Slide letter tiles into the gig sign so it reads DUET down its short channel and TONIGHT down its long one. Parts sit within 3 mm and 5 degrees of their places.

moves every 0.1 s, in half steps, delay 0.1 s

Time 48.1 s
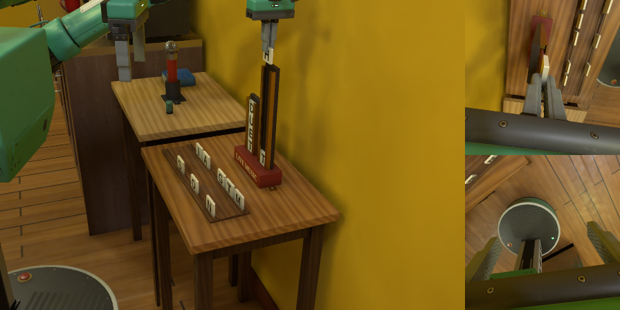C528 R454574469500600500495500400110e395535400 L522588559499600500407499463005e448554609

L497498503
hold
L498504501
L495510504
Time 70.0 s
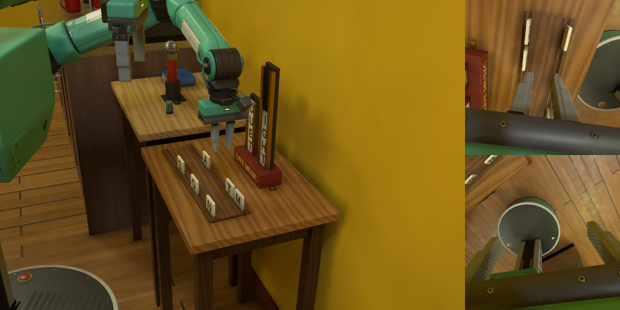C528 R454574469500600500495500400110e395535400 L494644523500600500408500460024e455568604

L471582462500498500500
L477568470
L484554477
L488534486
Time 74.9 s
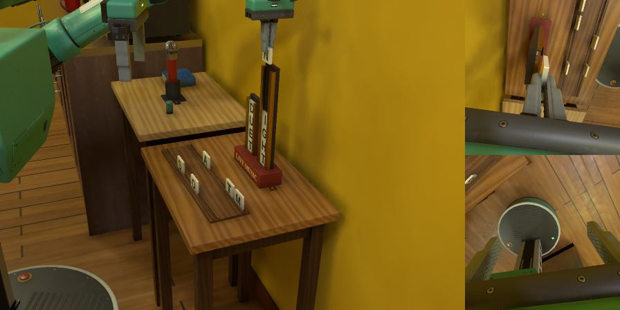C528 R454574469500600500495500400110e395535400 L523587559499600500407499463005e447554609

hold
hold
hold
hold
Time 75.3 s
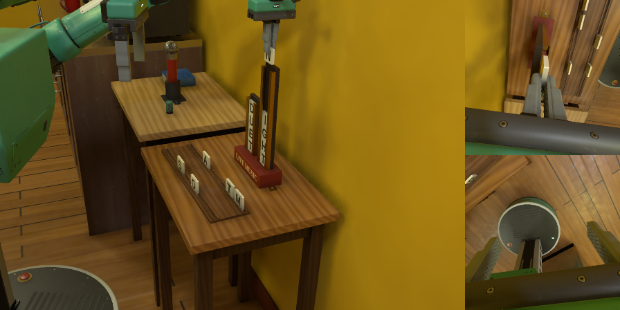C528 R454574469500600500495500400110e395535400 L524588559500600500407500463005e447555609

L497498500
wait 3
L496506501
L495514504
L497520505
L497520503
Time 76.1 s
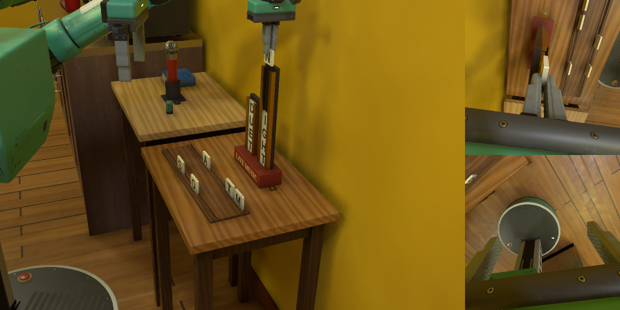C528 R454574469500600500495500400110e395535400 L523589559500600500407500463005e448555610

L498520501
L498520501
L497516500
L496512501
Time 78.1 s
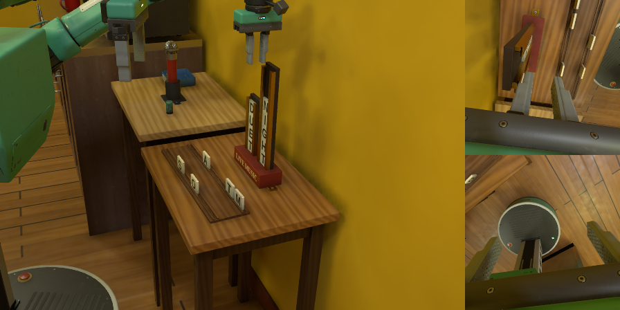C528 R454574469500600500495500400110e395535400 L514596555500600500407500462024e445554616

L442570478
L441584476e501518526
L440594475498498501500e504522520
L441600476e507526515
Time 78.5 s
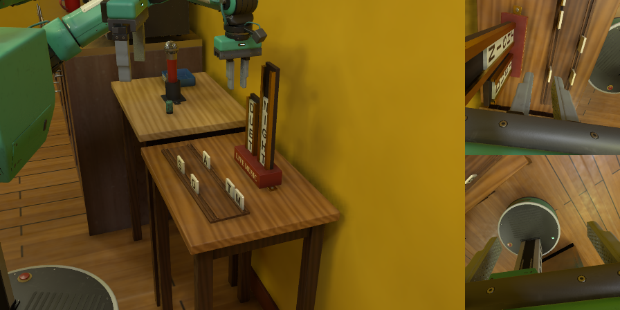C528 R454574469500600500495500400110e395535400 L503609551501600501408501462024e444557623

L441604476
L444608477
L445608478
L448604478500498500500
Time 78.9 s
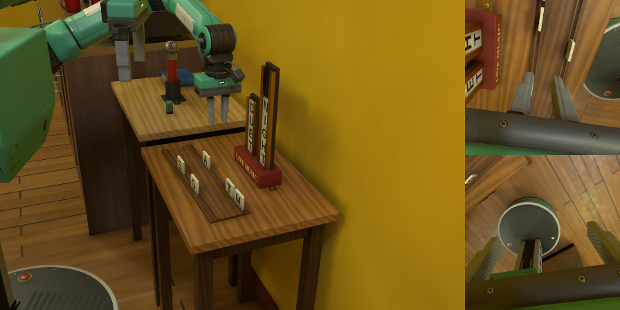C528 R454574469500600500495500400110e395535400 L490635545500600500408500461024e446563625

L452600480e520534486
L456590482e518532485
L460582484498500501500e518534485
L468568487
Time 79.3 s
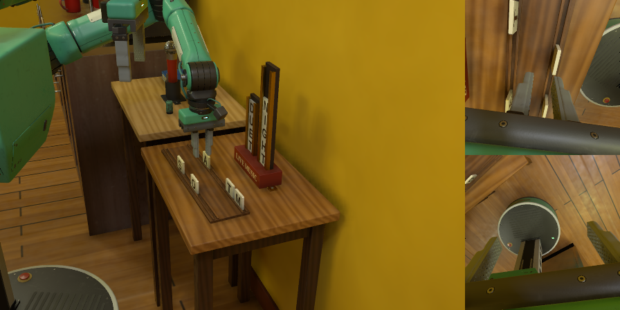C528 R454574469500600500495500400110e395535400 L482654541500600501408501460024e450570623

L477554491
L482534494
L490514498500498500500
hold
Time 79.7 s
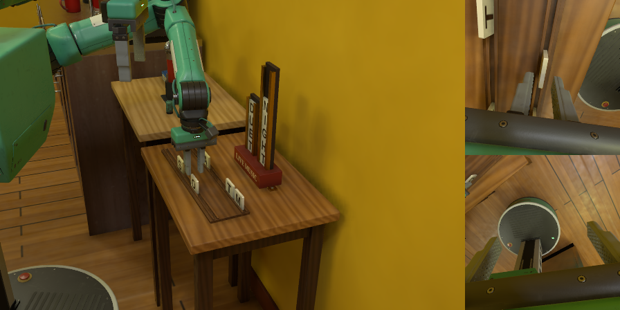C528 R454574469500600500495500400110e395535400 L476666539500600500408500460024e453575621

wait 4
L500498500
hold
hold
L498498501
hold
hold
L498506501
L498516501500498500500
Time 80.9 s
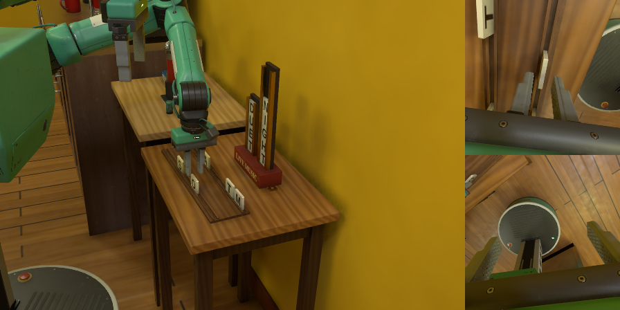C528 R454574469500600500495500400110e395535400 L476666538500600500409500459024e453575621

L497524500
L497524500
L498518501
L498512501499500498476
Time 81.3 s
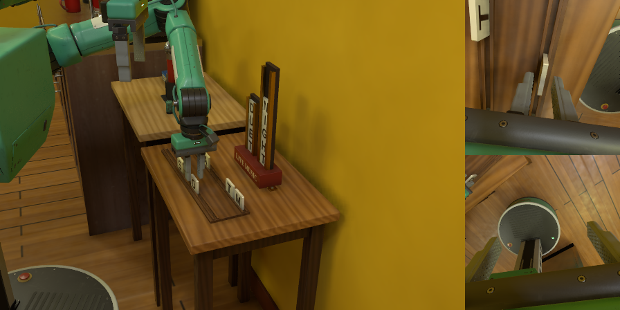C528 R454574469500600500495500400110e395535400 L476670538499600500409500458024e454578620

hold
hold
hold
hold
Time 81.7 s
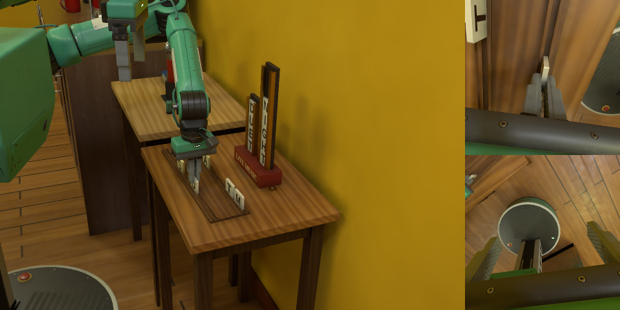C528 R454574469500600500495500400110e395535400 L476673538500600500409500458005e454579620

L498492501
L498482501
L498468501
L500454503
L507438505e488468505
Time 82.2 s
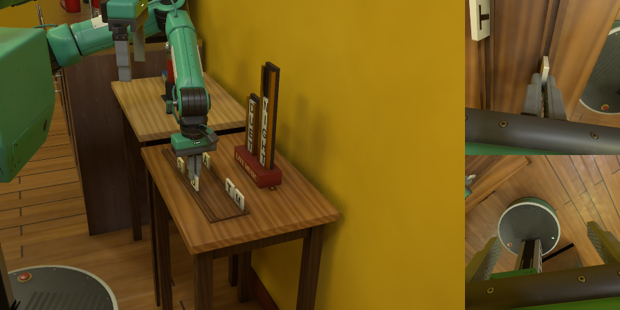C528 R454574469500600500495500400110e395535400 L476669538500600500409500458005e453577621

L515424508
L526410512
L535398517501502502500
L544390521
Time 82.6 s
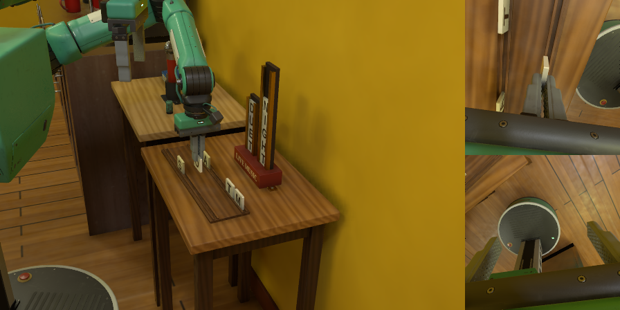C528 R454574469500600500495500400110e395535400 L480654540500600500409500458005e450570623

L548386523e481460505
L553382526500502500500
L556380526
L560382528502502499500
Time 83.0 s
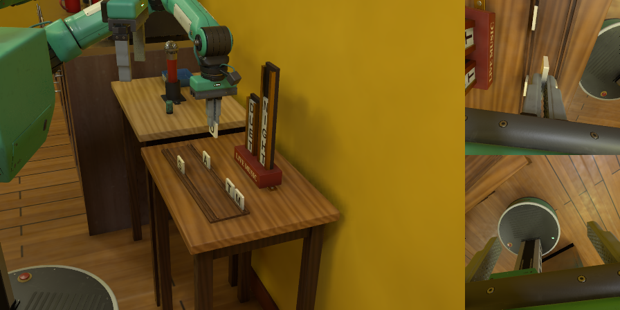C528 R454574469500600500495500400110e395535400 L490630545499600500409499460005e446561625

L563386528502502499500
L563392528e497474471
L563400528500502500500e500476463
L560412528e505482459
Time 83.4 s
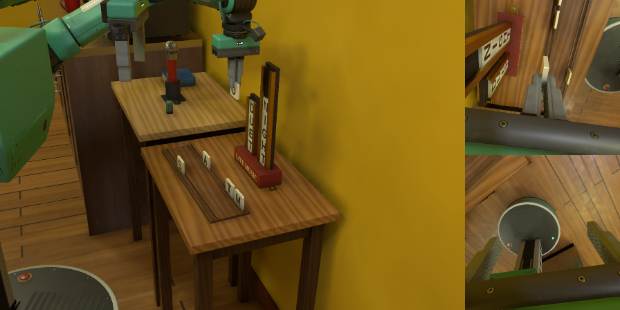C528 R454574469500600500495500400110e395535400 L504606550499600500408499461005e444556622

L557426528500502497500
L553442526500502497500
L548460523
L541482518502502499500
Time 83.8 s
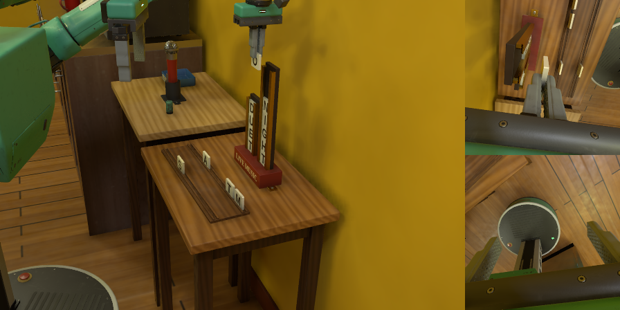C528 R454574469500600500495500400110e395535400 L516589556500600500407499462005e445552614

L531498516
L516504510
L504502505
hold
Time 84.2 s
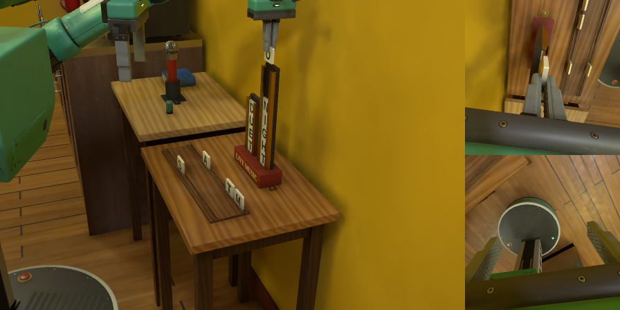C528 R454574469500600500495500400110e395535400 L524588559500600500407500463005e447554609

hold
hold
hold
L497506503
L494512502500498500500
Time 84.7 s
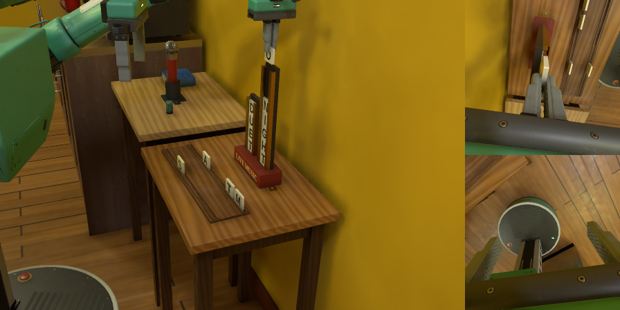C528 R454574469500600500495500400110e395535400 L524588559500600501407500463005e447554609

L497518503
L498520501
L498522501
L498522501
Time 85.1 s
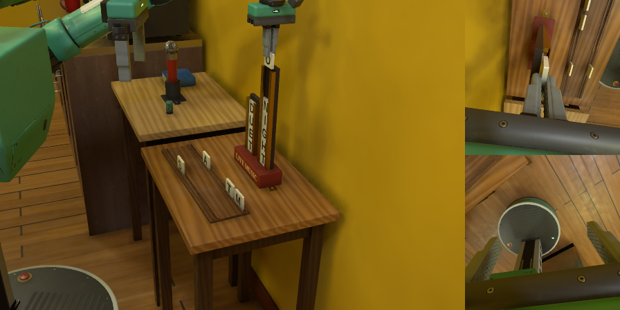C528 R454574469500600500495500400110e395535400 L524592559500600501407500462005e448555610

L497516503
L497510503
hold
hold
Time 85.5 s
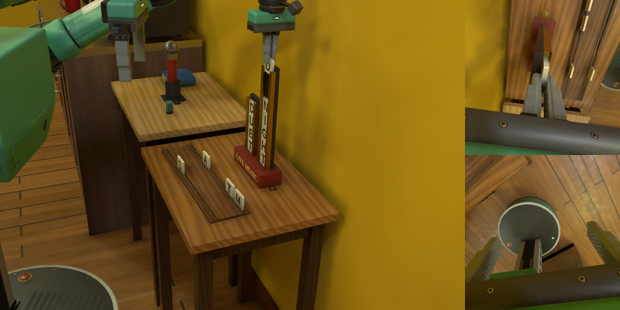C528 R454574469500600500495500400110e395535400 L524595559500600500407500462005e448557612

hold
hold
hold
L497500503
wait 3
L497498503500500500519
hold
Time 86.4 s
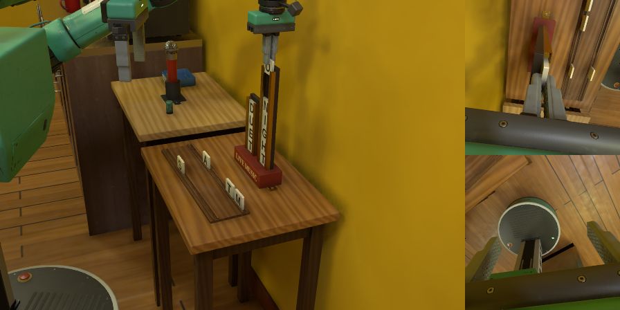C528 R454574469500600500495500400110e395535400 L524596559500600500407500462005e448557612

hold
L496498501
L496492501
L497484500
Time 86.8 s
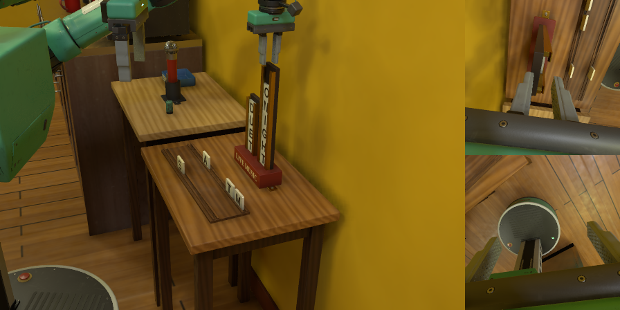C528 R454574469500600500495500400110e395535400 L524596560500600500407500462024e448557612

L492478496
L480482488
L468492480
L460506474
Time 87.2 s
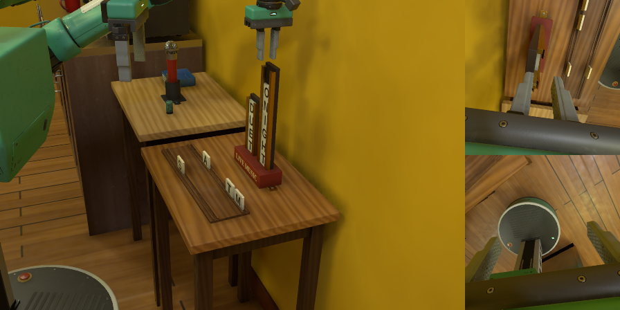C528 R454574469500600500495500400110e395535400 L522593558500600500407500462024e447555612

L456524469
L456546469e497504513
L459568467
L463586465498498501500
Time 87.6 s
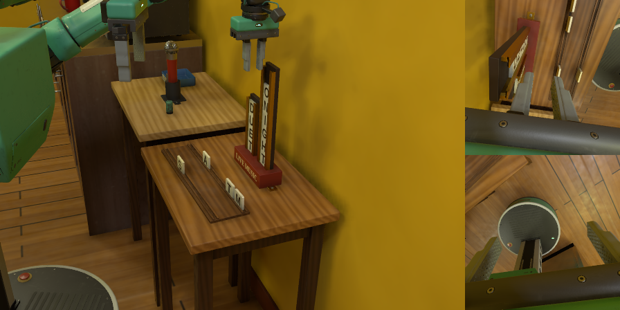C528 R454574469500600500495500400110e395535400 L512600551500600501407500462024e446555615

L466600466
L470612468500498500500
L473618468e522540492
L476622468e522544489
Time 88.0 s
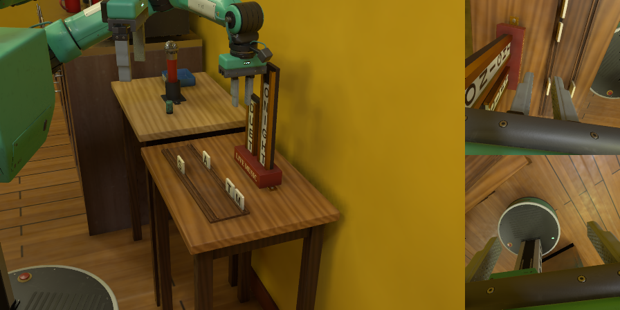C528 R454574469500600500495500400110e395535400 L507619545500600501408500461024e449561617

L478620471e524550488
L481618474497498500500e526552484
L485610476
L486598477500498500500
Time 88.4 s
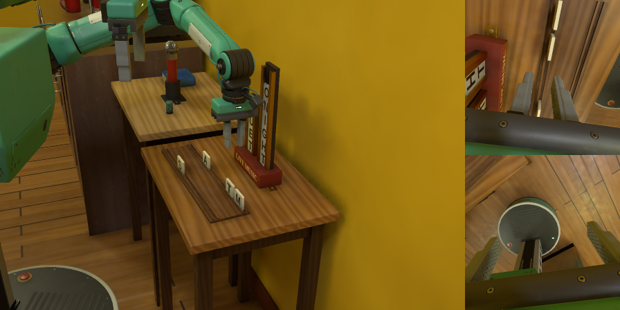C528 R454574469500600500495500400110e395535400 L502648537500600500408500460024e453571615

L489584483
L491566486
L494542492
L496516498
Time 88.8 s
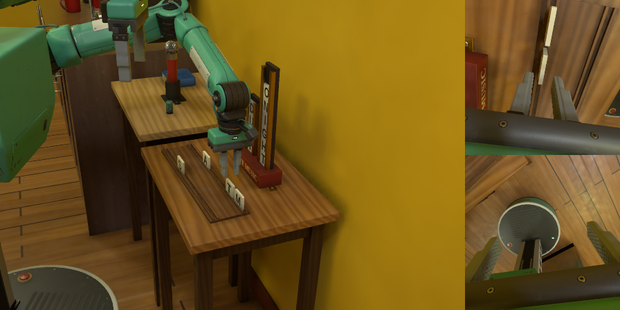C528 R454574469500600500495500400110e395535400 L500664534500600501409500460024e457580611

hold
hold
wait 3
L501498502
hold
